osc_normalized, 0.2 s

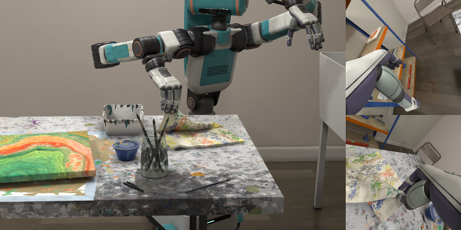R 523 -528 864, 4 1 -100, 100 9 4, 4, tips 15 38 122, 21 58 122, 4 57 123, -12 52 120, -28 53 107. L 637 -67 1047, 0 0 -100, -100 0 0, 93, tips 15 10 122, 21 -103 119, 4 -105 123, -13 -106 119, -28 -102 98. Camera 2002 -1551 1355, -79 55 -27, 57 82 0

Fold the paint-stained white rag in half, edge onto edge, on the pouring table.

[0.093, -0.042, -0.045, 0.000, 0.000, 0.000, 0.98, 0.000, -0.008, 0.004, 0.000, 0.000, 0.000, 0.000, 0.000, 0.000, 0.000, 0.000, 0.000, 0.000, 0.000, 0.000, 0.000, 0.000, 0.000, 0.000, 0.000, 0.000, -1.00, 0.000, 0.000, 0.000, 0.000, 0.000, 0.000, 0.000, 0.000, 0.000, 0.000, 0.000, 0.000, 0.000, 0.000, 0.000]
